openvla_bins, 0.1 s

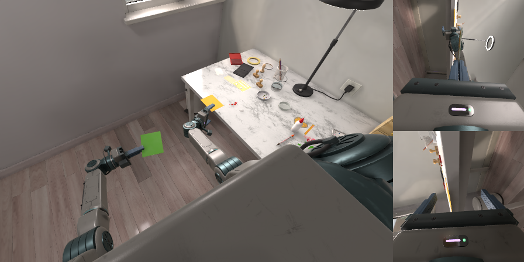R 86 -105 1018, 58 -48 66, -15 73 66, 110. L -263 86 803, 87 -40 29, 0 -59 -81, 2. Camera 1435, 0 -59 -81

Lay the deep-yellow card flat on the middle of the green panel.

127 125 126 137 133 125 254 128 128 128 128 128 128 0
